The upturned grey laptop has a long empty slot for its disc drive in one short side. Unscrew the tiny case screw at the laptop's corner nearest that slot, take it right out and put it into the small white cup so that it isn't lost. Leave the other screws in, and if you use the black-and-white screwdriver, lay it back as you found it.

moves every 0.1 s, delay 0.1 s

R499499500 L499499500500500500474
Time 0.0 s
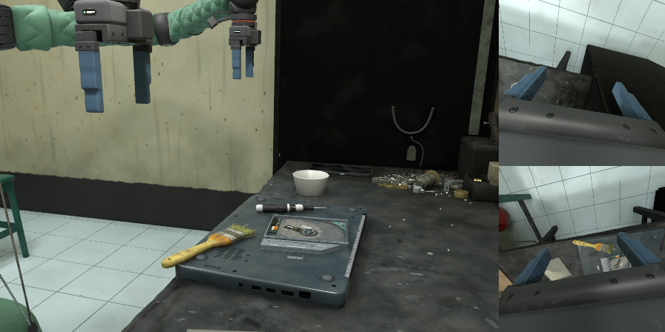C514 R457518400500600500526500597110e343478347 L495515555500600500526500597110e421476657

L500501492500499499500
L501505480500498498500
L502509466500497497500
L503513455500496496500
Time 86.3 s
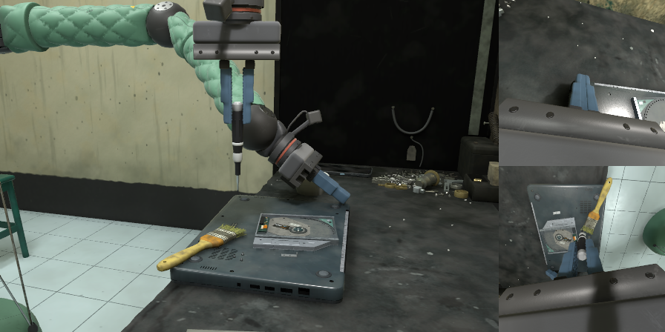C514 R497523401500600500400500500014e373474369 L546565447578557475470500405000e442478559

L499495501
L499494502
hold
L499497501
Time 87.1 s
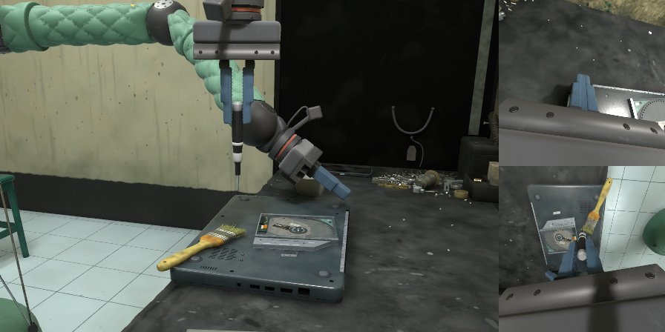C514 R497523401500600501400500500014e373474369 L546564447578557475470500405000e442477559

L498503502
L499503501
hold
hold
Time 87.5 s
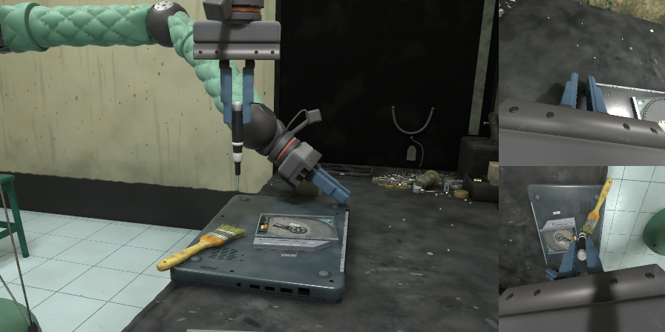C514 R497523401500600500400500500014e373474369 L546565447578558475470500405015e442478559

hold
L499499502500495500500
L499500503500491500500
L498501501500493500500
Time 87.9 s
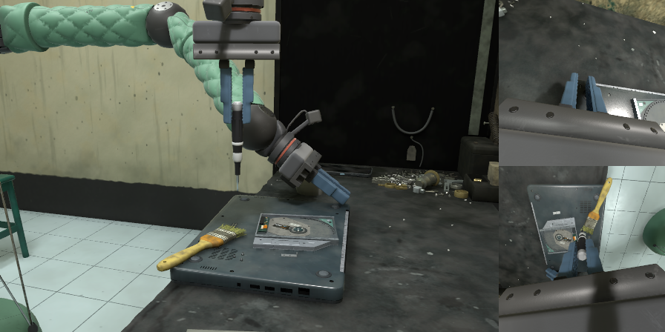C514 R496523401500600500400500500014e373474369 L546566447579558480476500403015e442479557

L498502501
hold
L499499502
hold
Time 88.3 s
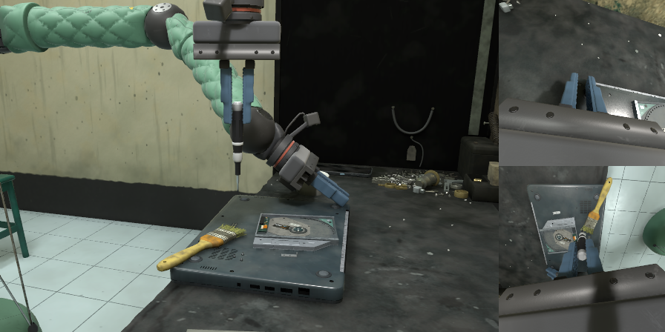C514 R497523401500600500400500500014e373474369 L545566447580557482478500402015e441480556

hold
L499498501
L499496501
L499497501
L499500501
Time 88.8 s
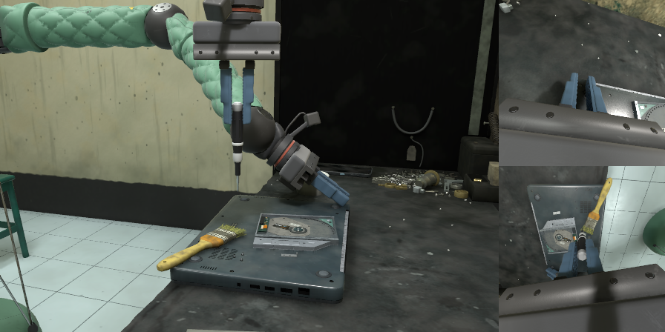C514 R497523401500600501400500500014e373474369 L546566447580558482478500402015e441479556

hold
hold
hold
L499499501500500500492
hold
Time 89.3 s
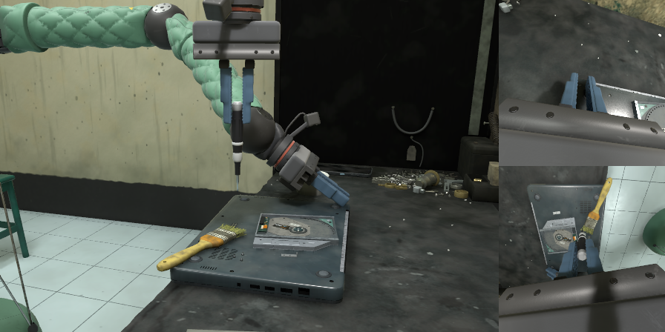C514 R497523401500600500400500500014e373474369 L546566447580557482478500402015e441480556

hold
hold
hold
hold
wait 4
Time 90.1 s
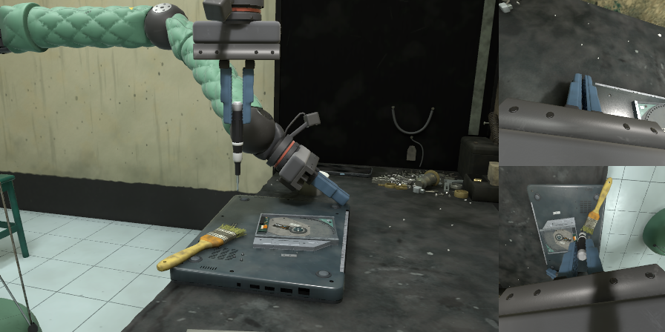C514 R497523401500600500400500500014e373474369 L546566447580557482478500402004e441480556

hold
L499498502
L499497502
hold
L499496501
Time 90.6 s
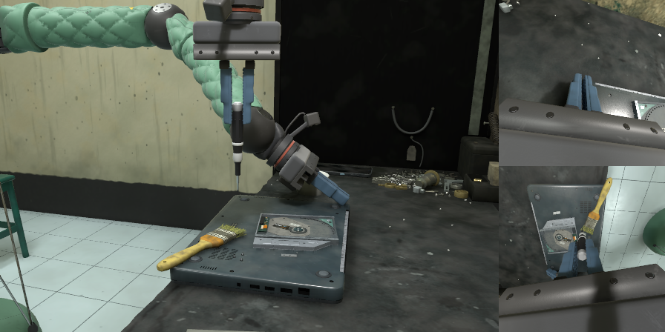C514 R497523401500600501400500500014e373474369 L546566447580557482478500402004e441479557

L498495501
L499495501
L499495501
L499494501
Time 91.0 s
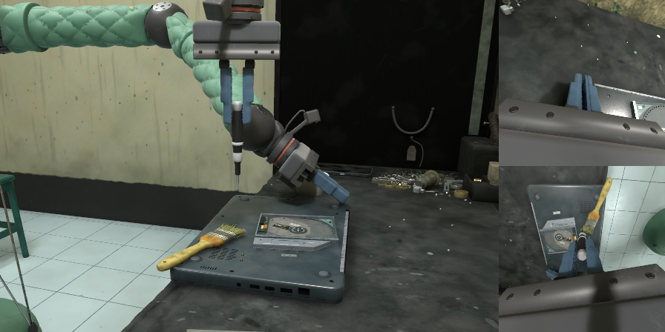C514 R496523401500600500400500500014e373474369 L546565447580557482478500402004e441479557

L499494502
L499496502
hold
hold
L499500501500500500511
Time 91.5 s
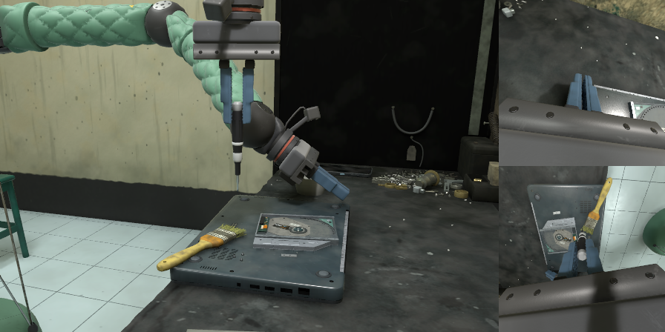C514 R497523401500600500400500500014e373474369 L545564447580557482478500402004e442478557

L499501501
L499502501
L499502501
hold
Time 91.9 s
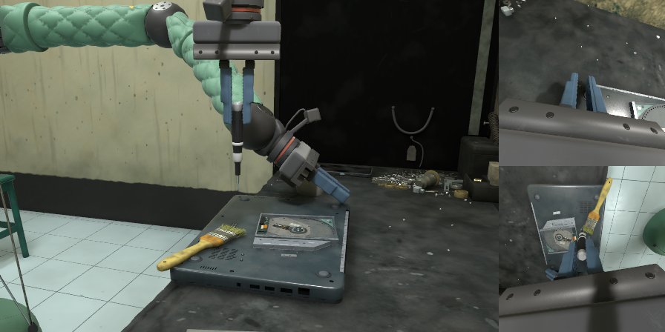C514 R497523401500600500400500500014e373474369 L546565447580558482478500402015e441479557

L499501501
L499501502
L498502502
L499501501
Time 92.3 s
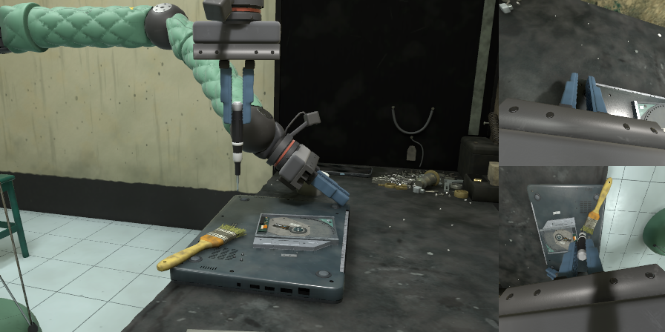C514 R497523401500600500400500500014e373474369 L545566447580558482478500402015e442480557

L499500501
hold
hold
L499498501500494500500e496511481
L499497501500488500500
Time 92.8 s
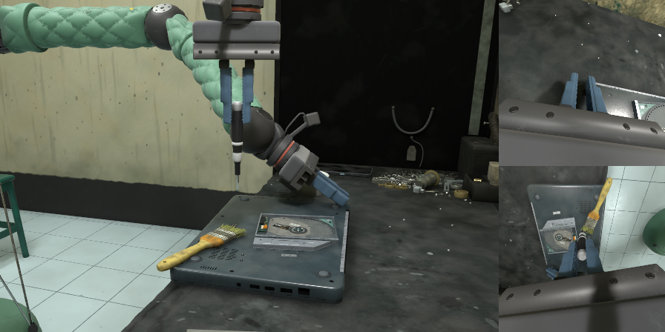C514 R496523401500600500400500500014e373474369 L546566447580557483479500402015e441480555

L499496501500486500500
L500496502500486500500
L499498502500491500500
L499501502
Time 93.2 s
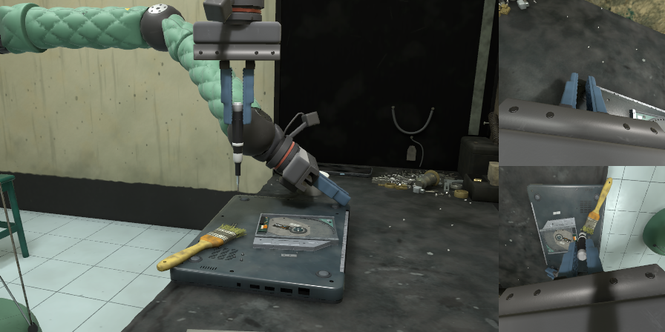C514 R497523401500600501400500500014e373474370 L546566447582558498498500400015e440482548

hold
hold
hold
L499497501
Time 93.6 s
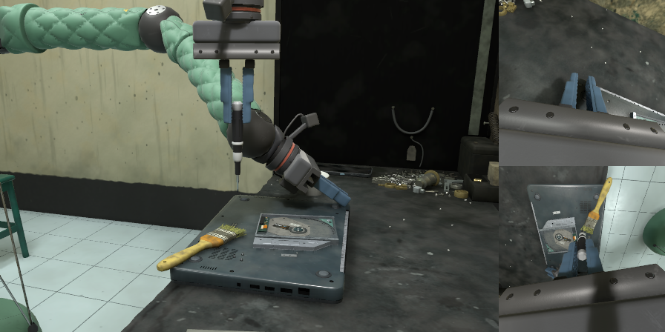C514 R496523401500600500400500500014e373474369 L546566447582557499499500400015e440482548

L499496501
L499497501
L499500501
hold
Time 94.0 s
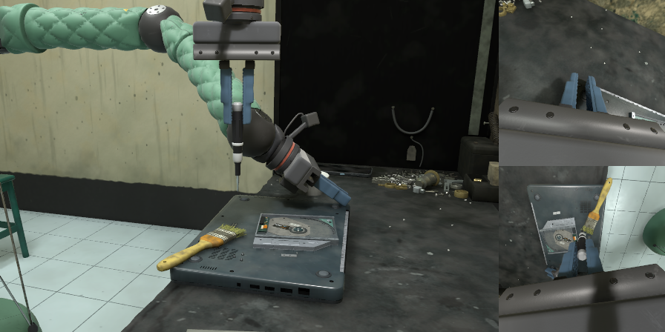C514 R497523401500600501400500500014e373474369 L546566447582557499499500400015e440482548

hold
hold
L499497502
L499496502
L499497502
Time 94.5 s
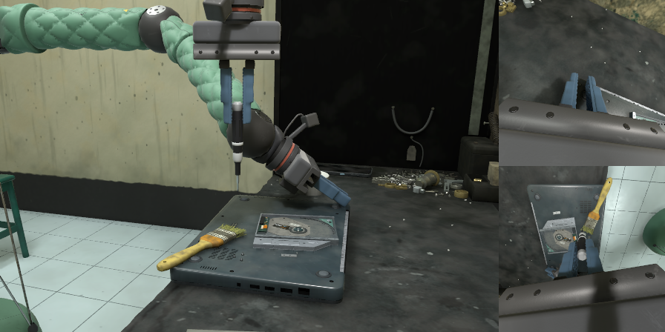C514 R497523401500600501400500500014e373474369 L546566448582557499499500400015e440482548

L499500501
L499501501
hold
hold
L499499502500500500491
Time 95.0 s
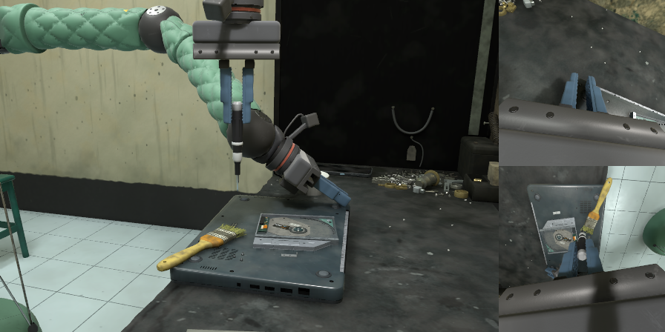C514 R496523401500600500400500500014e373474369 L546566447582557499499500400015e440482548

hold
hold
hold
hold
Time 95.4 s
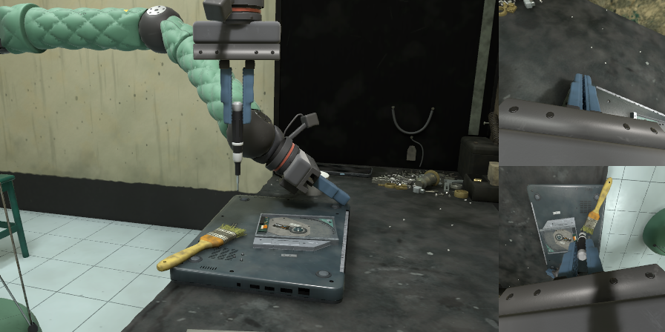C514 R497523401500600500400500500014e373474369 L546566448582557499499500400002e440482548

hold
hold
hold
hold
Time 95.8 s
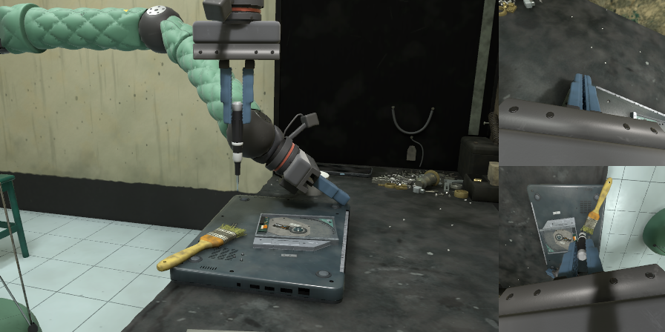C514 R496523401500600500400500500014e373474369 L546566448582557499499500400002e440482548

hold
hold
hold
L499498501
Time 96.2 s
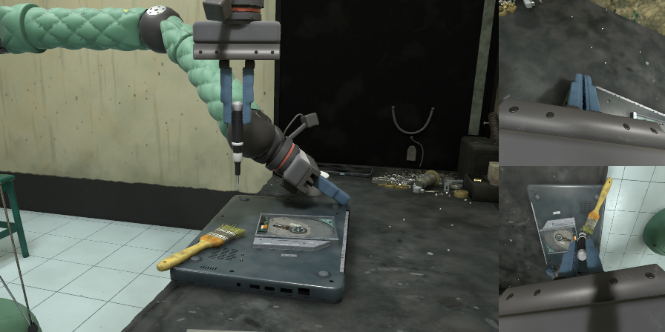C514 R497523401500600500400500500014e373474369 L546566448582557499499500400002e440482548

L499497501
L499496501
hold
L499495501
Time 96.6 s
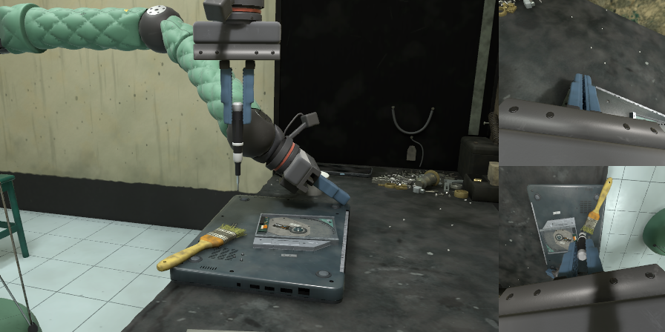C514 R497523401500600500400500500014e373474369 L546566448582557499499500400002e440482548

L499495501
L499495502e497507489
L499496502
hold
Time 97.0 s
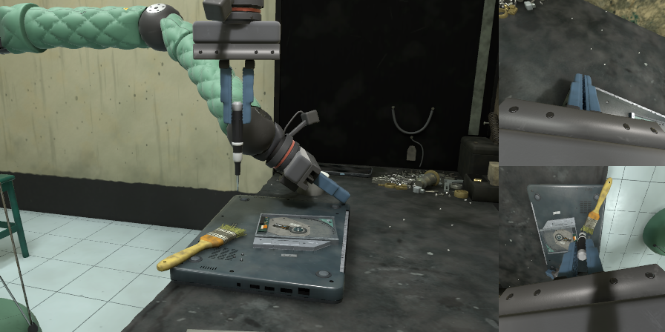C514 R496523401500600500400500500014e373475369 L546565448582557499499500400002e440480548

hold
hold
L500498501500500500513
L501498500
hold
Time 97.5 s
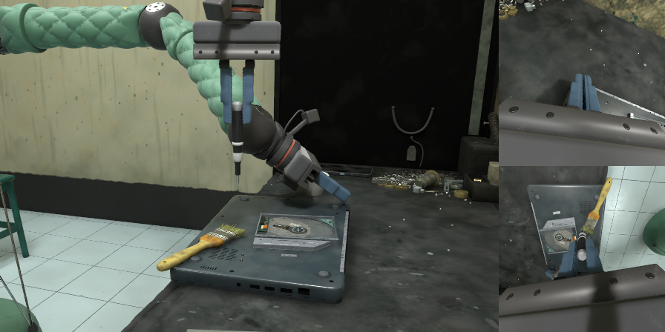C514 R497523401500600500400500500014e373475369 L546565447582557499499500400015e439480548

hold
hold
L500500503
L500502503
L500503502
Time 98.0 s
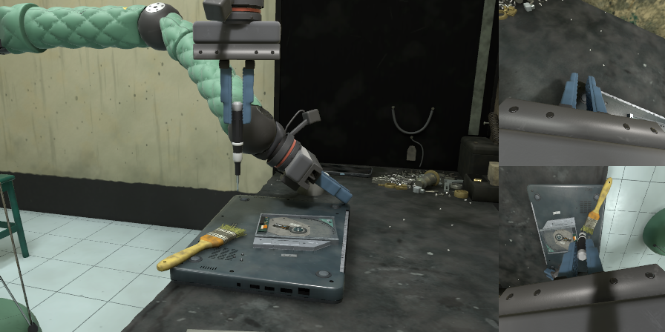C514 R496523401500600500400500500014e373475369 L546565448582557499499500400015e439481548

L499503501
hold
hold
hold
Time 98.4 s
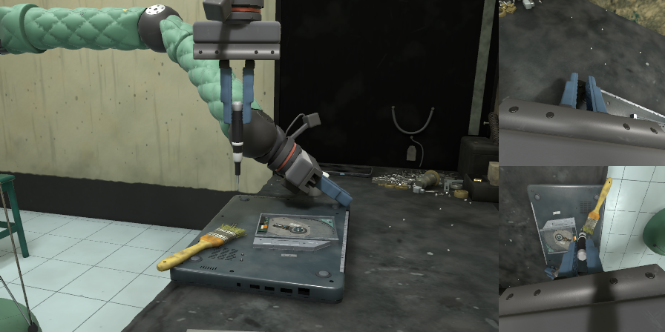C514 R496523401500600500400500500014e373475369 L546566448582557499499500400015e439482548

L499499502500500501491
hold
hold
hold
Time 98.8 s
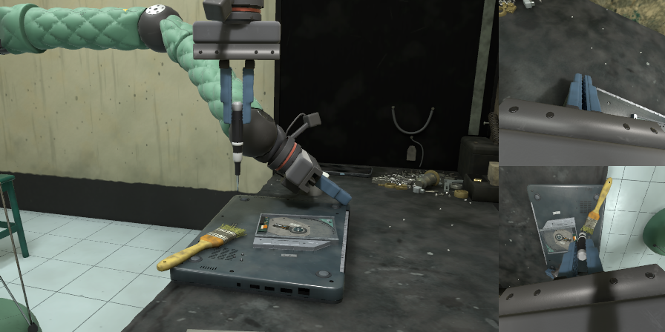C514 R497523401500600500400500500014e373475370 L546566448581558499499500400004e439482548

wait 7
L499498501
L499497501
L499496501
hold
L499495501
L499495501
L499494501
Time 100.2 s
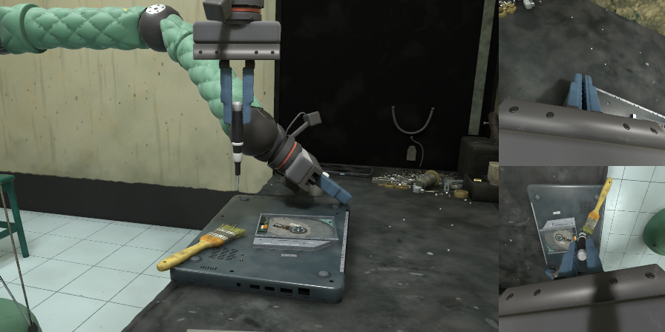C514 R497523401500600500400500500014e373475369 L546565448581558499499500400004e440481548

hold
hold
hold
Re510502508 L499492501
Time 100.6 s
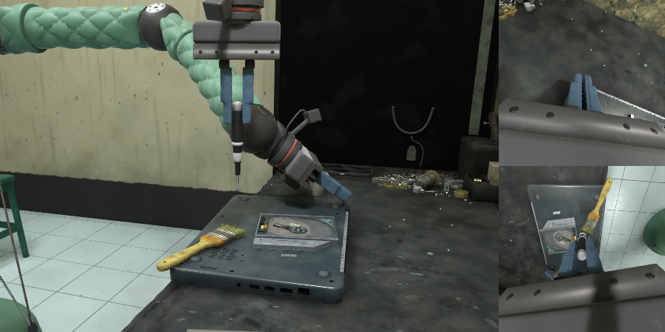C514 R497523401500600500400500500014e373475369 L546565448581558499499500400004e440481548

L499486503
L497482509500500502500
L494486518500500506500
L492486528500499509500
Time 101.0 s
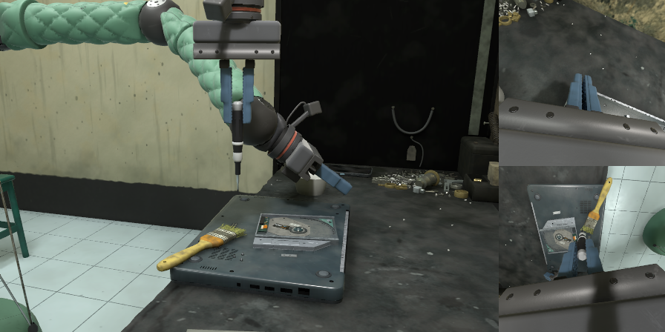C514 R496523401500600501400500500014e373474369 L545559451579561499499500400004e441475553

L490490536500499512500
L489492539500500513500
L489494539500500514500e504497530
L489497538501500514500e503499525
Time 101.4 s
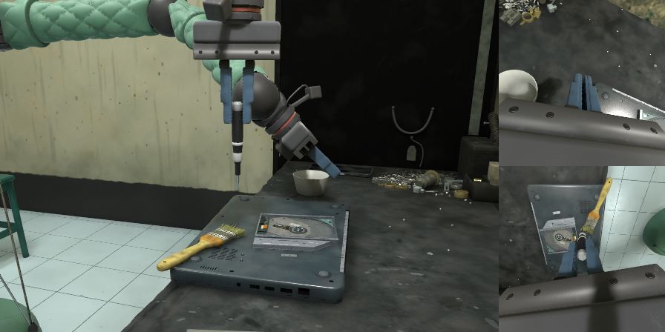C514 R496523401500600500400500500014e372474369 L541556464569572499499500400004e443469569

L489500536501500513500
L489503536500500512500
L489503536500500512500
L490502531500500511500
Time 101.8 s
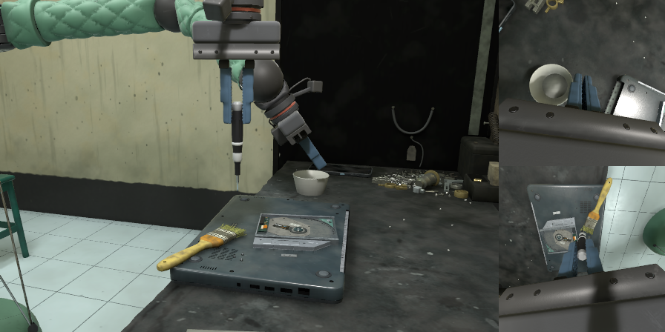C514 R497523401500600501400500500014e373474369 L537557478556583499499500400004e443467584

L492501523500500509500
L495500513
hold
hold
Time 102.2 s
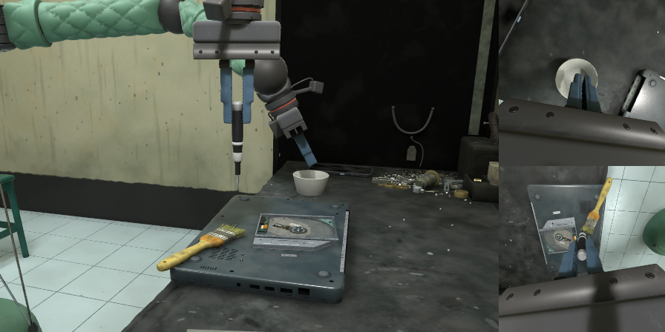C514 R496523401500600500400500500014e372474369 L534558486547588499499499400004e443468589

L499498501
L499499502
L502503503e501510489
L504509503e502515486
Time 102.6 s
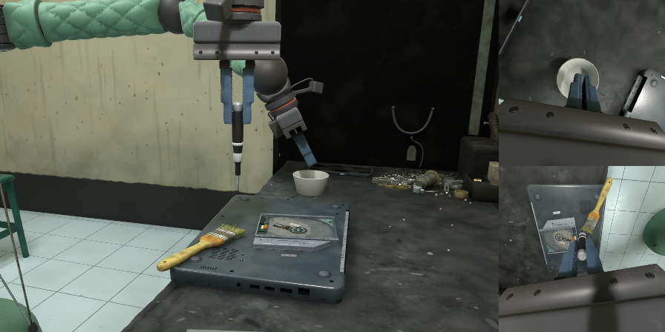C514 R497523401500600500400500500014e373474369 L535558487547588499499500400004e443468589

L504514502e502519486
L503517502e502519485
L502516502500500500500e501519487
L499515502
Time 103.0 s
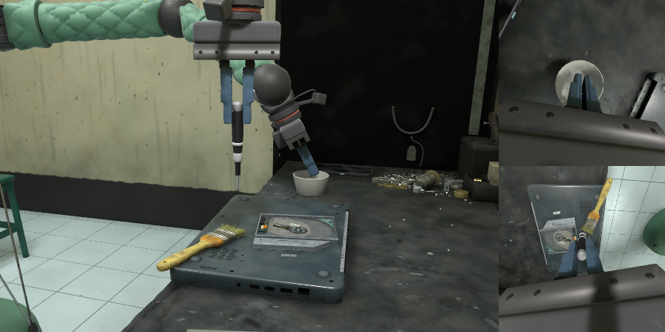C514 R497523401500600500400500500014e372474369 L536566487547588499499500400004e444472587

L498513501
L499509501
L499505501
hold
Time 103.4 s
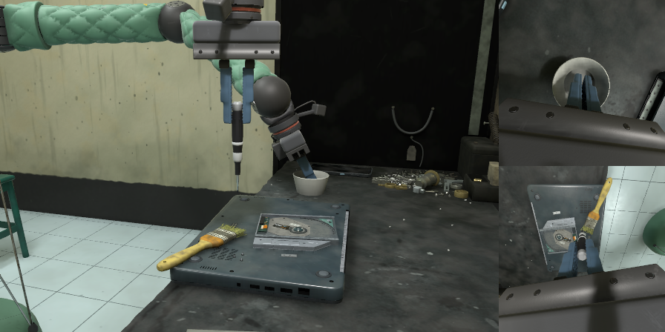C514 R497523401500600500400500500014e372474369 L536570487547588499499500400004e444475587

hold
hold
L499498501500500500509
hold
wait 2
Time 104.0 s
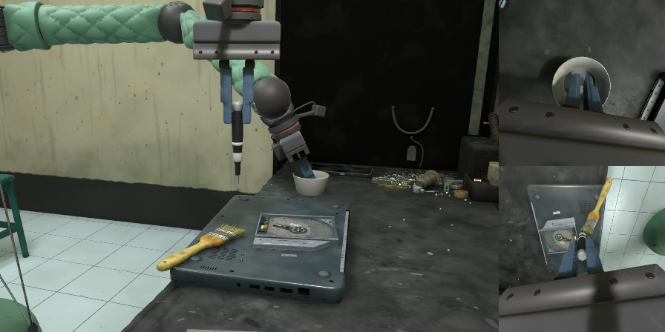C514 R497523401500600500400500500014e372474369 L536570487547589499499500400013e444475587

hold
hold
L499494501
L499488501
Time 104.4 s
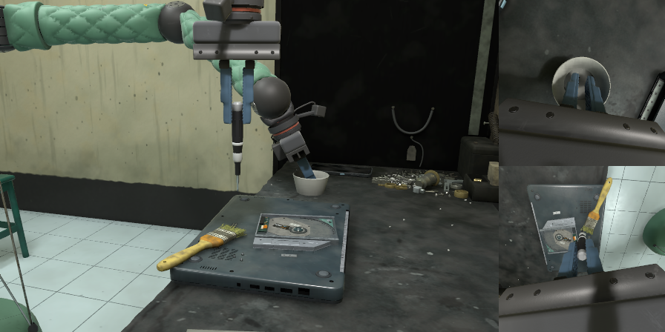C514 R497523401500600500400500500014e373474369 L536570487547589500499500400013e444475587

L499479501
L498473501e500494494
L496470501500500500528
L492473502
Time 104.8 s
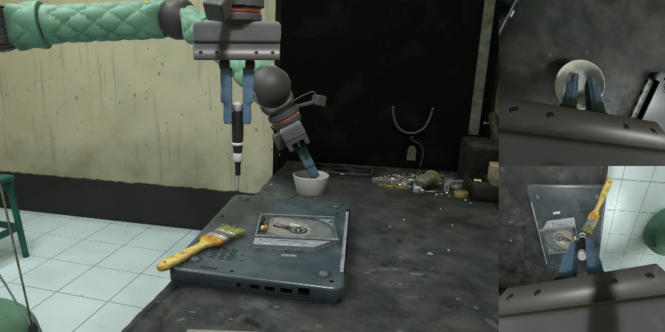C514 R497523401500600501400500500014e372474369 L536562487547588499499500400013e443469588

L492480502
hold
L499497501
hold
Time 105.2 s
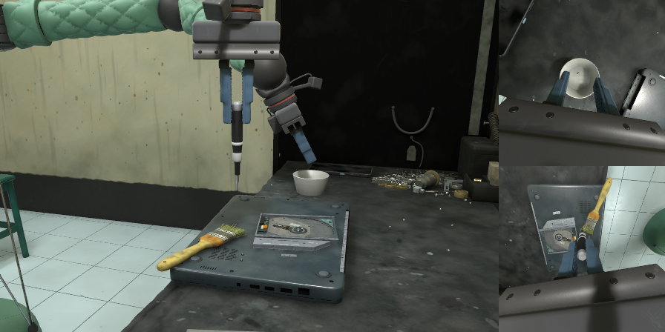C514 R496523401500600500400500500014e373474369 L534556487547588499499500400041e443466590

hold
hold
hold
L491494493500500495500
R499498503 L482489485500500490500
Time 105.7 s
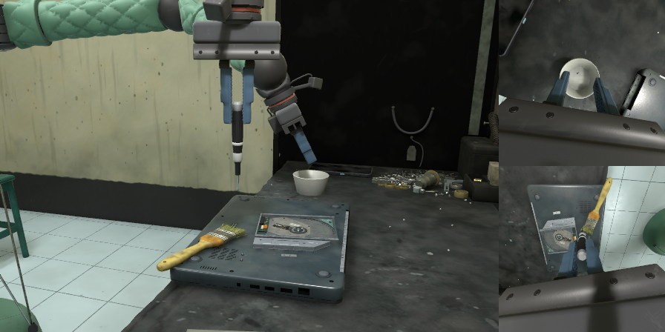C514 R496523401500600500400500500014e372474369 L534555487547588500499500400041e443465590

R501498510 L472483475499500486500e499488482
R503499520 L467480472499500483500e498486479
R506500531 L464478469499500481500
R507501536e524505523 L464480470500499481500
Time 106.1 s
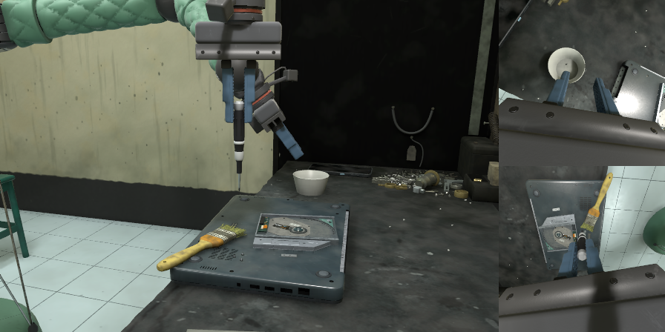C514 R497523406500600501400500500014e375475372 L522549476565576499499500400041e442457585

R508500539e523502524 L466479470500499482500
R508500540e523503525 L463478469500500481500
R508501539e523505526 L463478470499500481500
R508500539 L463477469499500481500
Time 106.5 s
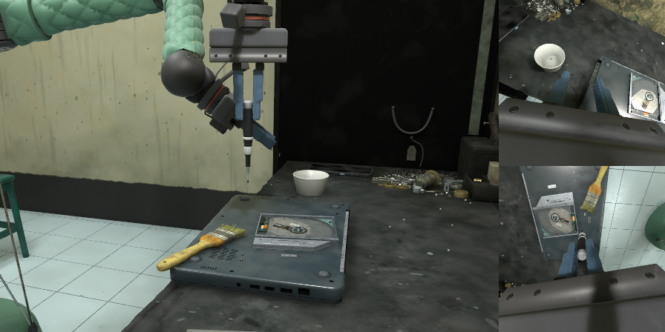C514 R501525422500600500400500500014e382474379 L508540463583556500500500400041e440451573

R508499539 L464478469500500482500
R507501538 L465479470500500482500
R506500534 L474483472500499485500
R505500527 L486490477500499490500
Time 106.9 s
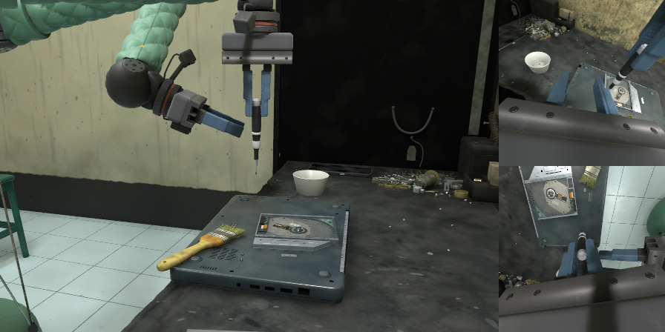C514 R504525437500600500400500500014e388475387 L494532449595533500499500400041e438449557

R503499515 L503497484500500495500e497510477
L515502492e500513487
L521505497e502516493
R499498501 L523505500e502516494
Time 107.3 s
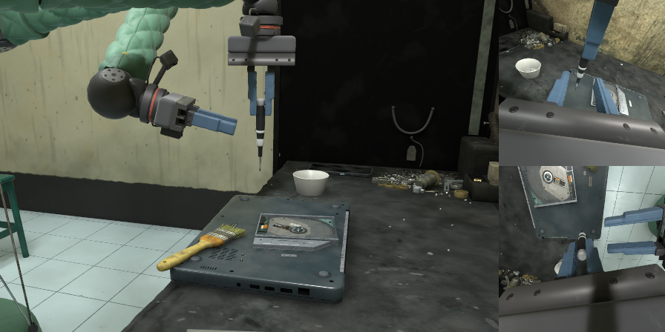C514 R505526442500600500400500500014e389475389 L496532443596526500500500400041e437452551

L521504501
L516502501
L509501501
hold
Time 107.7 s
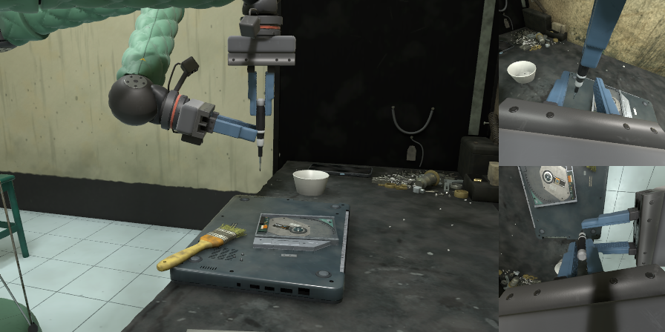C514 R505526442500600501400500500014e389475389 L504534443596527500500500400041e437454551

hold
L499498501499500500460
L499498502
hold
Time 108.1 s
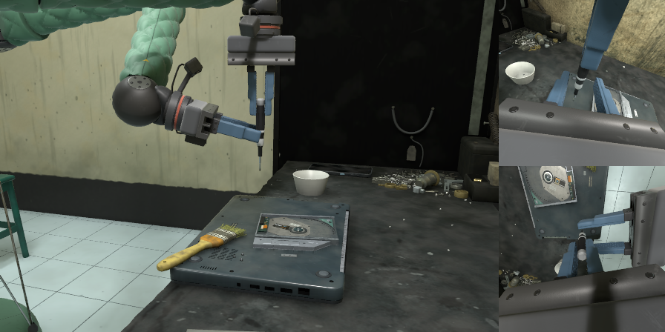C514 R505525442500600501400500500014e389475389 L505534443596527500500500400028e438454551

L499498501
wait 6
R499498502500500500522
hold
hold
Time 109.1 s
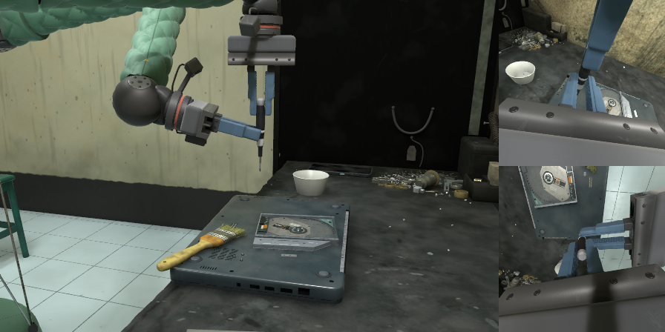C514 R505525442500600500400500500014e389475389 L505534443596527500500499400015e438454552

hold
hold
hold
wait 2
R499494501
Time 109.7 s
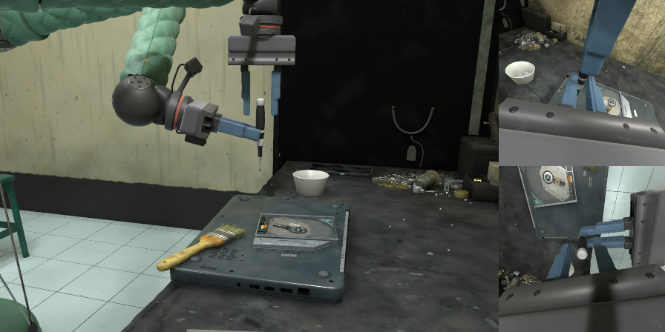C514 R505525442500600500400500500036e389475389 L505534443596527500500500400015e438454551

R499485501
R498475501e506490509
R497468499
R490470491 L499498501497499501500
